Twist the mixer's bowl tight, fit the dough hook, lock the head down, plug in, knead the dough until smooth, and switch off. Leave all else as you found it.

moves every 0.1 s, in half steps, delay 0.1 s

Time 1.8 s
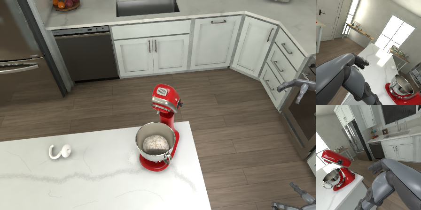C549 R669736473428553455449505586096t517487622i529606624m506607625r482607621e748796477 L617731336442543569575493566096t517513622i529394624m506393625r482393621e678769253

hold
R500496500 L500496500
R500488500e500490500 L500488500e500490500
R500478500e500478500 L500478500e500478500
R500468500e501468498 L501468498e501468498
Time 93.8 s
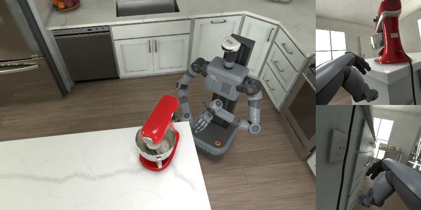C549 R513908518465579449410456493056t516510624i527583625m506583624r484583621e545876633 L558837495430561463510560579055t517489624i527417624m506417624r484417621e670868513

R502506501 L500506500
R502514501e499512497 L500514500e500514500
R500524500e499524497 L500522500e498524499
R498532499e499534497 L500532500e498534499
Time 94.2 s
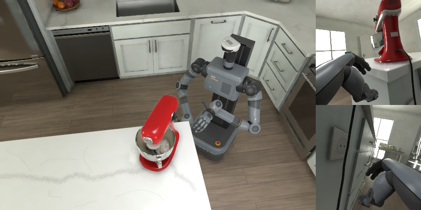C549 R513910518465579449410456493056t516510624i527583625m506583624r484583621e545877633 L558840495430561463510560579055t517489624i527417624m506417624r484417621e670869514

R500538500e499540497 L500538500e498538499
R500544500e501544498 L500546500e500544500
R500552500e502544497 L500552500e502546504
R500554500e502544497 L500554500e504546505
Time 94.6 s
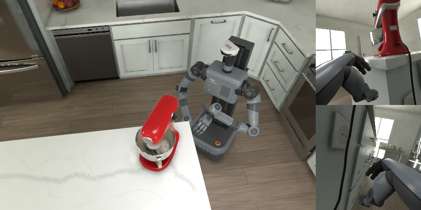C549 R513919518465579449410456493056t516510624i527583625m506583624r484583621e545885633 L558848495430561463510560579055t517489624i527417624m506417624r484417621e670877513

R500550500e501544498 L500550500e503544502
R500544500e501544498 L500544500e500542500
R500542500e501542498 L499542502e500542500
R500538500e501542498 L499538502e498542499
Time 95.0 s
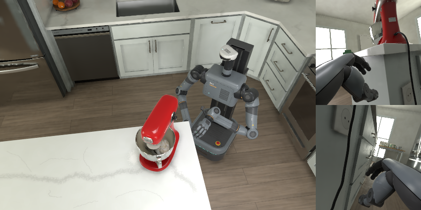C549 R513929518465579449410456493056t516510624i527583625m506583624r484583621e545894633 L558859495430561463510560579055t517489624i527417624m506417624r484417621e671887514

R500540500e499542497 L500540500e500542500
R502540501e499542497 L500540500e500542500
R500542500e499542497 L500542500e502542501
R500540500e501542498 L502540501e500542500
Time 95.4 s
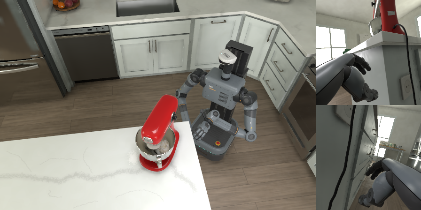C549 R513938518465579449410456493056t516510624i527583625m506583624r484583621e545903633 L558868495430561463510560579055t517489624i527417624m506417624r484417621e671896514

R500542500e501542498 L502544501e502542501
R500542500e501542498 L500542500e500542500
R500540500e499542497 L500540500e498542499
R500542500e498542499 L500540500e498542499
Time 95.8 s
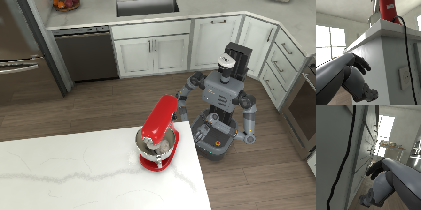C549 R513947518465579449410456493056t516510624i527583625m506583624r484583621e545912633 L558877495430561463510560579055t517489624i527417624m506417624r484417621e671905514

R500544500e499542497 L500544500e500542500
R500540500e501542498 L500542500e500542500
R500538500e501542498 L500540500e498542499
R502540501e500542500 L500540500e498542499
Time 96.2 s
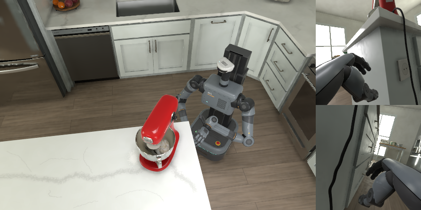C549 R513956518465579449410456493056t516510624i527583625m506583624r484583621e545921633 L558886495430561463510560579055t517489624i527417624m506417624r484417621e671914514

R500544500e501542498 L500544500e500542500
R500542500e501542498 L500542500e500542500
R500544500e501542498 L500542500e500542500
R500542500e498542499 L500540500e498542499
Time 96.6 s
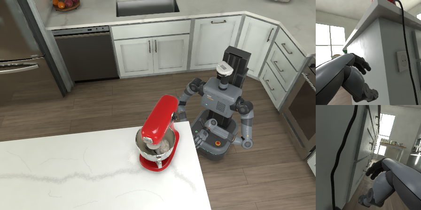C549 R513965518465579449410456493056t516510624i527583625m506583624r484583621e545931633 L558895495430561463510560579055t517489624i527417624m506417624r484417621e671923514

R500542500e498542499 L500542500e498542499
R500540500e500542500 L500540500e498542499
R500536500e500542500 L500538500e498542499
R500530500e498542499 L500530500e493540496
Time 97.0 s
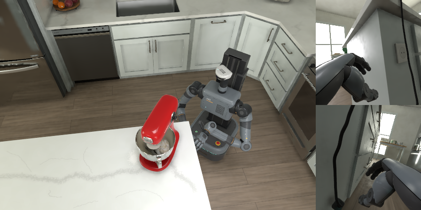C549 R513974518465579449410456493056t516510624i527583625m506583624r484583621e545940633 L558904495430561463510560579055t517489624i527417624m506417624r484417621e670932514

R500522500e498530499 L500520500e495528497
R500512500e500514500 L500512500e498514499
hold
hold
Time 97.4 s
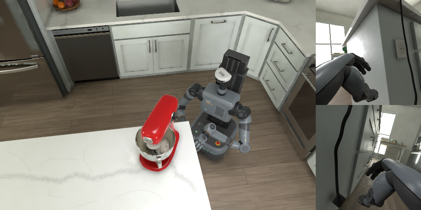C549 R513978518465579449410456493056t516510624i527583625m506583624r484583621e545946633 L558908495430561463510560579055t517489624i527417624m506417624r484417621e669938513

hold
hold
R507524481497504501500
R514546460494508503500
R518556448491510504500
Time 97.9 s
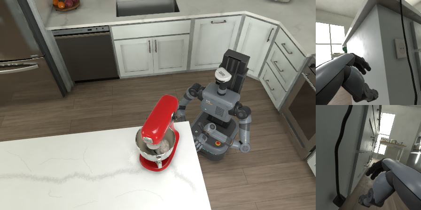C549 R513980517464578449410456495056t516510624i527583625m506583624r484583621e545947631 L558908495430561463510560579055t517489624i527417624m506417624r484417621e670938513

R518556448491510504500
R516550456492510502500
R511540465495508501500
R507522481
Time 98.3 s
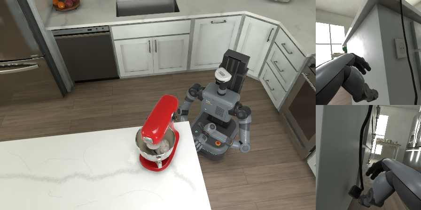C549 R517991506458574447412453504056t516510624i527583625m506583624r484583621e551949616 L558908495430561463510560579055t517489624i527417624m506417624r484417621e670938513

hold
hold
R493512492496498502500t500502500i500498500m500497500r500497500
R488526481492498502500t500504500i500496500m500495500r500495500
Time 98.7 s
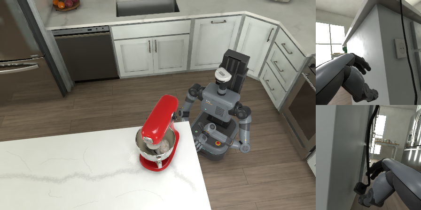C549 R518994504457573447412453506056t516510624i527583625m506583624r484583621e553949613 L558908495430561463510560579055t517489624i527417624m506417624r484417621e670938513

R485530478491498504500i500496500 L500500500
R486526480493498505500t500504500i500495500m500497500r500497500
R490516490t501504500i500498500
Rt501516498i499492499m500495499
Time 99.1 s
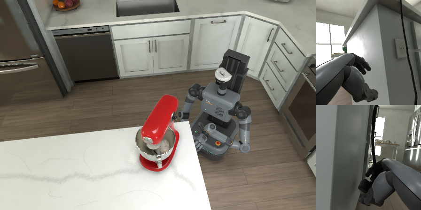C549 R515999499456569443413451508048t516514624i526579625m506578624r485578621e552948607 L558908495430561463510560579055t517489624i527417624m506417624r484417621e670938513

Rt500501500i500498500m500499500
Ri500501500
Rt500499500i500498500m500499500r500497500
Rt500504500i499495500m500496500r500495500
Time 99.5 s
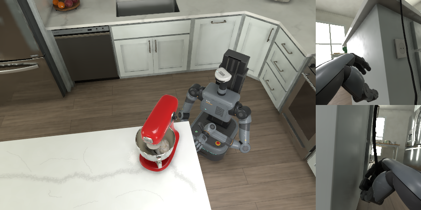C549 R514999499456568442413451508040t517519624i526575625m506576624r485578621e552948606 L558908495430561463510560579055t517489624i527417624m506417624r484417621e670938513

Rt500505500
Rt500504500i500495500m500496500r500495500
Rt500504500i499494500m500496500r500495500
Rm500496500r500495500
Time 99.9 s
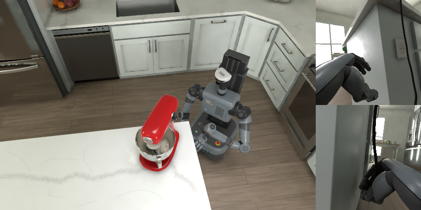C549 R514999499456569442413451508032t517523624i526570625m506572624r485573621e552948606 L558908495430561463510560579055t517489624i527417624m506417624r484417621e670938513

Rt500499500i500499500m500496500r500495500
Rm500496501r500495500
Rt500502499i500497499m500501500r501494500
Rt502522494i499487496m500497498
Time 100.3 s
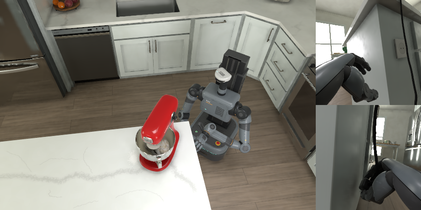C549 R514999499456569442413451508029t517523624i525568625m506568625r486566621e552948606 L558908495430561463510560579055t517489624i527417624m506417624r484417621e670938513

Rt504539485i498477492m500491496
Rt507549475i498471487m500485494
Rt508546476
Ri497469487m500483494r500499500
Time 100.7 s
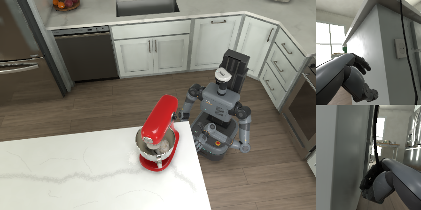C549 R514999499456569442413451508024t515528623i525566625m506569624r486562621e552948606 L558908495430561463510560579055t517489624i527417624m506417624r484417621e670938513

Rm500483493
Rm500482493
hold
R501496503
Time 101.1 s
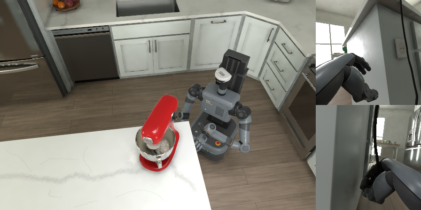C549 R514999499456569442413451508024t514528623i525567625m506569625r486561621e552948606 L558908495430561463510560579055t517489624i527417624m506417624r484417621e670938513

R500474521 L497496501502500501500
R497446537497500498500e477502560 L495494501503500502500
R495420545490496494500 L493492500504500505500
R493404544482492487500 L493492500504500505500
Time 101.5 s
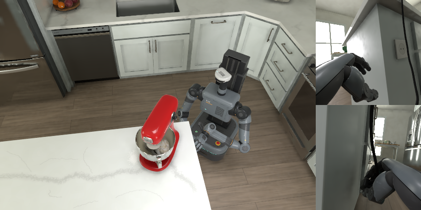C549 R514995503456568442413451508024t514528623i525566625m506569625r486561621e550948613 L557907495430561464510559580055t517489624i527417624m506417624r484417621e669938513

R490396541475490483500t511545476 L493492500504500505500
R492394534472488481500 L493492500504498505500
R494394531470486480500e477478572 L493492500505498503500
R492394530468486479500e475474567 L492492502503500502500
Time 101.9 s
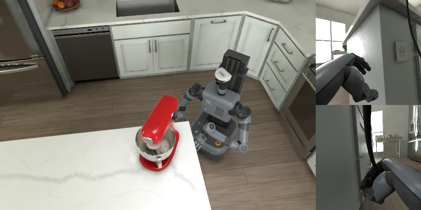C549 R513973511469562428407463509024t515528623i525566625m506569625r486561621e545946631 L555906495428560465507557582055t517489624i527417624m506417624r484417621e666939514

R491394527469488478500e480476558 L492492502504500505500
R492392521471488479500t509548474i497467486m500481493r500497500e485478547 L492492502504500505500
R493390512472490481500e484480532 L493490500504500505500
R490390506471490483500e483482518 L491490499504500505500
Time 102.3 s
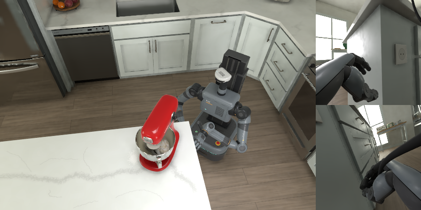C549 R511950516485548413402481506024t515528623i525566625m506569625r486561621e540941644 L553904496426559467506554584055t517489624i527417624m506417624r484417621e663939514

R490390501472490484500e482484508 L490492501506500506500
R491390499473492482500e482488499 L490492501506498506500
R490388497473492482500i497467485m500479492r500499500e480490491 L493490500504498505500
R491390495473492482500e478490485 L493490500504500505500
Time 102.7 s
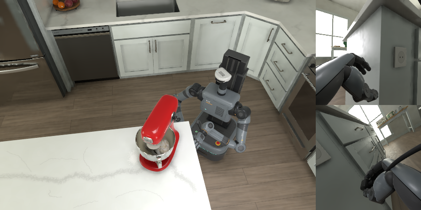C549 R510925516497530405400495502023t512528622i525566625m506570625r486558621e536937646 L551902496424557469503551586055t517489624i527417624m506417624r484417621e660939515

R491390495472492484500e476490482 L493492500505500503500
R491392495472492484500e476490477 L495494501503500502500
R492402493477492484500 L495496501502500504500
R495416485480494486500 L496494500502500504500
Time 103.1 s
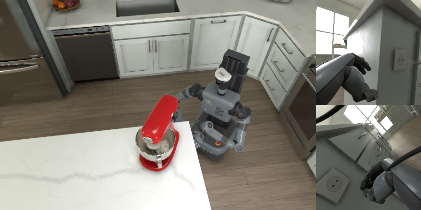C549 R508901515505510401400507495023t512528622i525566625m506570625r487557621e531935642 L550900496423556470502548587055t517489624i527417624m506417624r484417621e658939515

R499446469488496493500 L496496500503500502500
R500474456495498497500e483500446 L496496500503500502500
R503492451498500499500e486500448 L496496500
R503498455e492500454 L496494500501500503500
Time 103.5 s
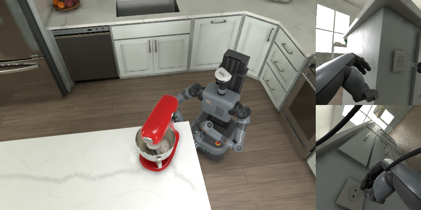C549 R508888509509499400401513491023t512528622i525566625m506570625r487557621e527935632 L549899496422555472501546589055t517489624i527417624m506417624r484417621e656940516

R504500472e495500472 L497496501
L499498502502500501500
R500500500
hold
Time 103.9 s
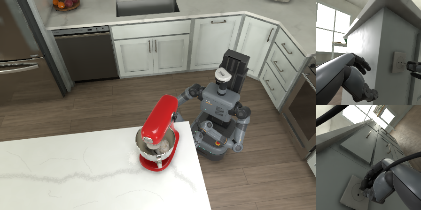C549 R508888503509499400401513491023t512528622i525566625m506570625r487557621e526935626 L548899496421555472500546589055t517489624i527417624m506417624r484417621e655940516

hold
hold
R503500499498500499500
R507500500498502496500
R510500499496502495500
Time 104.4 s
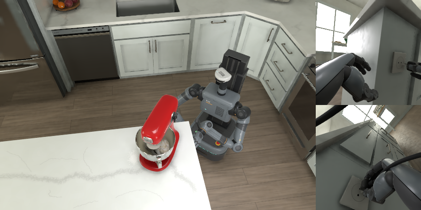C549 R508888503509498400401514491023t512528622i525566625m506570625r487557621e526935626 L548898496421555472500545589055t517489624i527417624m506417624r484417621e655940516

R510498499496502495500
R506500497496500495500e522518485
R506498494e526520483
R502500492e519514483
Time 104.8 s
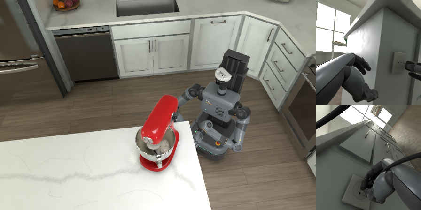C549 R510888502508495400402517491023t512528622i525566625m506570625r487557621e530938624 L548898496421555472500545589055t517489624i527417624m506417624r484417621e655940516

R501498491e508506486
R501500491e502502489
R501500491e499498490
R502500489e499498490
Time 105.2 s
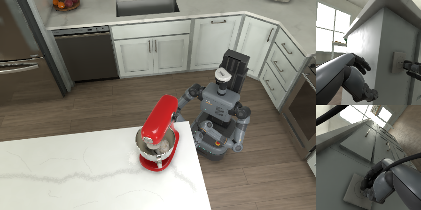C549 R510888500508494400402517491023t512528622i525566625m506570625r487557621e532940621 L548898496421555472500545589055t517489624i527417624m506417624r484417621e655940516

R502498489e499498490
R502498489e499498490
R503500488e497498489
R501500487e497498489
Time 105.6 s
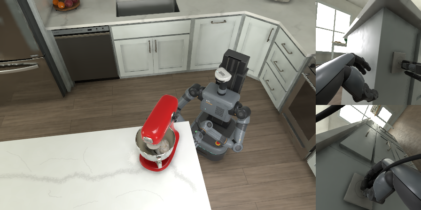C549 R510888499508494400402517491023t512528623i525566625m506569625r487557621e532940619 L548898496421555472500546589055t517489624i527417624m506417624r484417621e655939516

Re499500490
R501500498 B500500500
hold
Rt511549474
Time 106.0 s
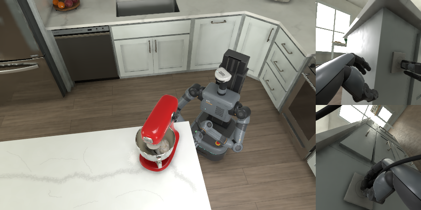C549 R510888499508494400402517491023t512528623i525566625m506569625r487557621e532940619 L548898496421555472500545589055t517489624i527417624m506417624r484417621e655940516

hold
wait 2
R502500492
R504500486501500503500
R504502481
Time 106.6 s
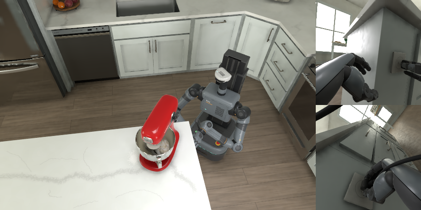C549 R510887499508494400402518492023t512528623i525566625m506569625r487557621e533940619 L548898496421555472500546589055t517489624i527417624m506417624r484417621e655940516

R503502479
R502502476
R503502479 L501502498
R503502474
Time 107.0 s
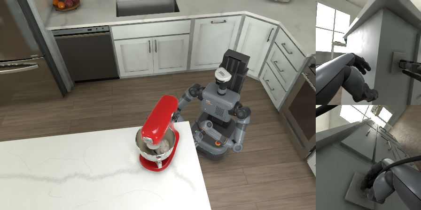C549 R511887497507494400402517492023t512528623i525565625m506569625r487557621e533940617 L548898497421555472500546589055t517489624i527417624m506417624r484417621e655940516

R503502471
R503504471
R504504470 L500502496
R504504470
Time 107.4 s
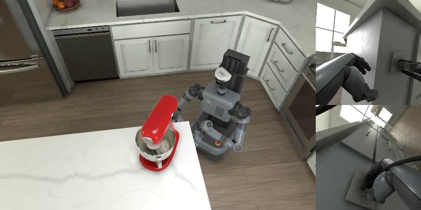C549 R511887496507495400402517492023t512528623i525565625m506569625r487557621e533940616 L548898497421555472501546589055t517489624i527417624m506417624r484417621e655940516

R503504474
hold
hold
R502504480
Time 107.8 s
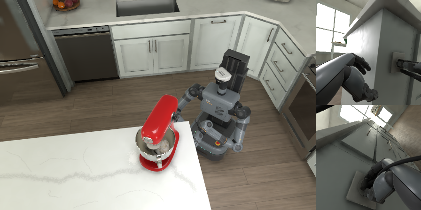C549 R511887495507495400402517492023t512528623i525565625m506569625r487557621e533940615 L548898497421555472500546589055t517489624i527417624m506417624r484417621e655940516

R503502488
R501502494
R501500498e496498502
R500500500e496498502
